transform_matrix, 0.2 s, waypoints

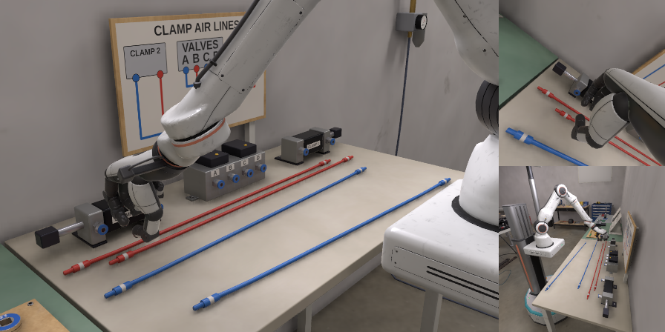R 585 376 54, 17 -1 -99, 99 1 17, 10, tips 24 44 155, 25 89 157, 9 61 106, -14 57 94, -30 56 84. Base. Camera -125 802 473, 65 -68 -34, -72 -69 -1
matrix: -0.004 0.986 0.169 0.585 1.000 0.006 -0.011 0.376 -0.012 0.169 -0.985 0.054; gripper: 0.010; thumb: 0.024 0.044 0.155; index: 0.025 0.089 0.157; middle: 0.009 0.061 0.106; ring: -0.014 0.057 0.094; little: -0.030 0.056 0.084
base: 0.000 0.000 0.000

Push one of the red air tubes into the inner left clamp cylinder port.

matrix: -0.003 0.986 0.167 0.585 1.000 0.005 -0.010 0.375 -0.011 0.167 -0.986 0.054; gripper: 0.011; thumb: 0.024 0.043 0.155; middle: 0.009 0.062 0.106; ring: -0.014 0.058 0.094
base: 0.000 -0.001 0.001
